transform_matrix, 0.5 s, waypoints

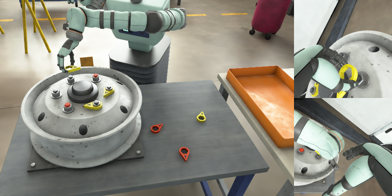R 455 -107 469, 0 0 -100, 100 0 0, 81, tips 13 -10 103, 18 89 104, 3 90 105. L 629 -81 245, 0 1 -100, -100 9 0, 33, tips 12 -15 104, 18 -61 105, 3 -60 105. Base. Camera 1318 484 783, -74 -24 -63, -34 94 4
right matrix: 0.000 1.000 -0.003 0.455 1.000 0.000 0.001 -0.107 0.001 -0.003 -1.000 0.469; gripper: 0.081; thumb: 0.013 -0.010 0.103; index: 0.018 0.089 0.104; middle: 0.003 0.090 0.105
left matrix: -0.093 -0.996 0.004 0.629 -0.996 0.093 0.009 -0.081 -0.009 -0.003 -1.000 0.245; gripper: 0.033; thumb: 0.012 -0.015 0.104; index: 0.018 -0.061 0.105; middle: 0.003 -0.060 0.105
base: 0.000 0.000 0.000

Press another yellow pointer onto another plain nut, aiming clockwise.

right matrix: 0.000 1.000 -0.002 0.455 1.000 0.000 -0.001 -0.107 -0.001 -0.002 -1.000 0.469
left matrix: -0.058 -0.998 0.002 0.632 -0.998 0.058 0.010 -0.079 -0.010 -0.002 -1.000 0.216; gripper: 0.018; thumb: 0.014 -0.035 0.100; index: 0.017 -0.048 0.102; middle: 0.004 -0.053 0.103
